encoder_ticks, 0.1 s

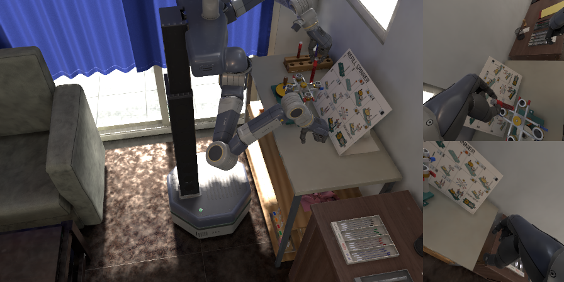R joints 107 64 -61 118 77 -89 1, 343 -423 1042, 0 0 -100, 100 0 0, 33, tips 15 14 124, 15 79 125, 7 44 74, -10 40 66, -22 40 60. L joints 7 109 -76 86 84 -77 43, 452 -114 1166, 0 0 -100, -76 65 0, 5, tips 15 -31 124, 16 -57 125, 7 -45 63, -10 -42 56, -22 -42 51. Torso joints 590. Base. Camera -170 -1250 2069, 10 65 -75, 99 -17 -2
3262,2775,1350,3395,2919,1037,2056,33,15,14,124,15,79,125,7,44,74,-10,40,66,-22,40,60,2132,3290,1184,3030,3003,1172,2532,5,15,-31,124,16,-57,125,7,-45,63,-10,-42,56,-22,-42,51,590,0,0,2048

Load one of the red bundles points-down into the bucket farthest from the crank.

3261,2775,1349,3396,2919,1037,2057,33,15,14,124,15,79,125,7,44,74,-10,40,65,-22,40,60,2065,3275,1169,3013,2964,1165,2573,0,16,-42,121,17,-46,121,7,-45,63,-10,-43,56,-22,-42,51,591,0,0,2048
